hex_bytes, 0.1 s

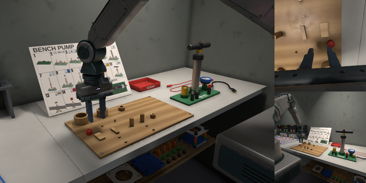R -139 331 656, 0 100 0, -80 0 -60, 34. Base. Camera 386, 0 34 94, 100 0 0

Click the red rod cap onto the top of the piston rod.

80587D842800800800B14800800800
